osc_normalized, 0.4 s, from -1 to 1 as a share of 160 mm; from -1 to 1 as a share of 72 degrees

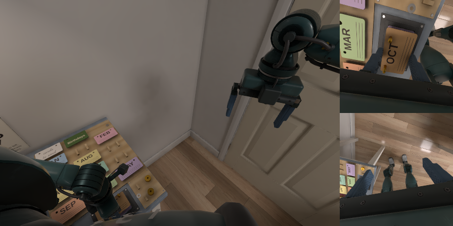R 463 -74 336, 0 0 -100, 0 -100 0, 110. L 198 265 46, 0 0 -100, -49 -87 0, 57. Base. Head 20 43. Camera 107 28 628, 69 25 -68, 34 -94 0

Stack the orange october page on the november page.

[0.000, 0.000, 0.000, 0.000, 0.000, 0.000, -1.00, -0.003, 0.000, -0.129, 0.000, 0.000, 0.000, 0.11, 0.000, 0.000, 0.000, 0.000, 0.000]
